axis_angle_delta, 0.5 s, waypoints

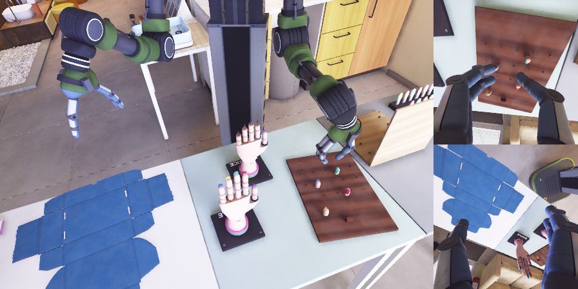R 564 -269 353, 0 0 -100, -94 35 0, 126, tips 0 -75 146, 12 74 147, -12 74 147. L 398 397 120, 5 -12 -99, -41 90 -13, 34, tips 0 26 146, 12 -25 147, -12 -25 146. Base. Camera 1031 237 792, -67 -24 -71, -24 97 -10

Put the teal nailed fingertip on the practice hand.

right position: 0.0 0.0 0.0
left position: -2.8 4.2 -5.3; rotation: 0.07 0.04 1.00 9.6; gripper: 3.4; thumb: 0.0 0.0 0.0; index: 0.0 0.0 0.0; middle: 0.0 0.0 0.0
base: 0.0 0.0 0.0
